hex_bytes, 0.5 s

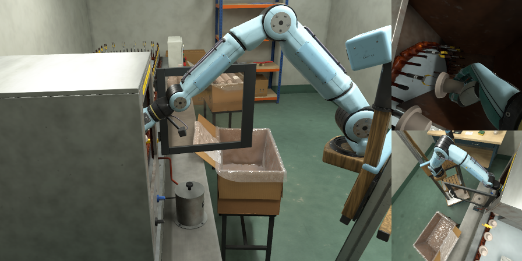R -249 466 983, -62 64 45, -59 0 -81, 23, tips 14 27 124, 21 68 126, 4 63 125, -12 60 122, -27 61 109. Camera 1574, -1 41 91, 100 2 0

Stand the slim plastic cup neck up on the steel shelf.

8617D07007BD7F17F8E9C8007F08017FD80C800800800800800800800800800800
